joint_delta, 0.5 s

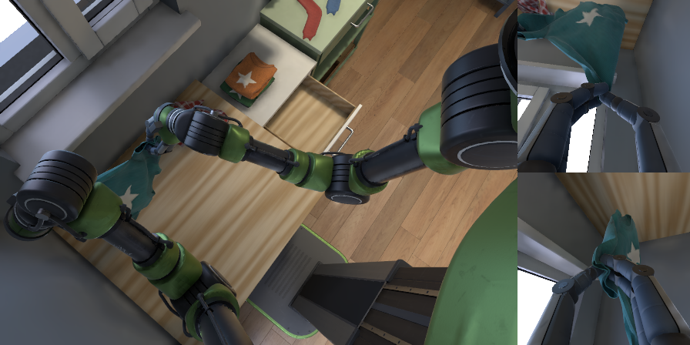R joints -27 5 111 -24 -59 -117, 591 19 1159, 42 42 -81, -87 43 -23, 0, tips 0 -5 146, 12 4 146, -12 6 148. L joints -6 20 125 -45 -112 -102, 588 241 1304, 52 -4 -86, 0 100 -5, 0, tips 0 2 140, 12 -2 143, -12 -9 145. Torso joints 835. Base. Camera 210 106 1918, 15 -24 -96, -79 -61 3

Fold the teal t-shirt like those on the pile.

R493587488518382360500t500529482i500480489m500477487 L540491452516525504500t500487493i500510495m500516493 B500500500
